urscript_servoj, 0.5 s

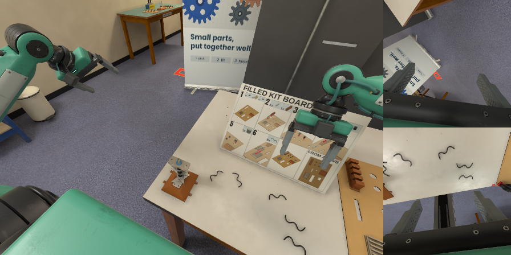R joints 97 35 -93 99 -62 99 69, 508 -131 1005, -41 2 -91, -5 -100 0, 92. L joints -15 72 47 118 80 -85 62, 490 550 1095, 65 -6 -76, -54 67 -51, 110. Torso joints 591. Base. Camera 129 36 1385, 65 30 -70, 42 -91 0
servoj([1.7000, 0.6033, -1.6238, 1.7217, -1.0775, 1.7337, 1.1992]) # right
rq_move(42) # right
servoj([-0.2606, 1.2650, 0.8132, 2.0574, 1.3935, -1.4794, 1.0828]) # left
rq_move(0) # left
set_torso([0.591])
set_base([0.000, 0.000, 0.0000])

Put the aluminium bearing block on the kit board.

servoj([1.6536, 0.2772, -1.6056, 1.5725, -0.9126, 1.6811, 1.3757]) # right
servoj([-0.2612, 1.2632, 0.8134, 2.0595, 1.3924, -1.4790, 1.0830]) # left
set_torso([0.592])
set_base([0.000, 0.000, 0.0004])
